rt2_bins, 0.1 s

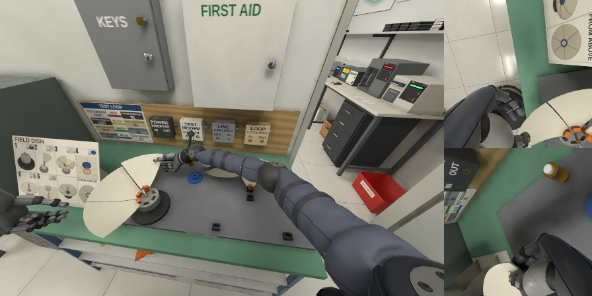R 711 111 1002, 19 98 -1, 47 -10 -88, 0, tips 15 39 124, 24 51 125, 5 52 125, -10 43 55, -22 42 51. L 507 365 1050, 4 -86 -50, 9 -50 86, 26, tips 15 -26 125, 23 -68 126, 7 -67 125, -10 -40 66, -21 -39 60. Base. Camera 133 -25 1470, 76 -24 -61, -30 -95 0

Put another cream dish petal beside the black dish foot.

0 128 128 124 128 129 128 255 128 128 128 128 128 128 128 128 128 128 128 128 128 128 128 128 128 128 128 128 128 185 128 128 128 128 128 128 128 128 128 128 128 128 128 128 128 128 128 128
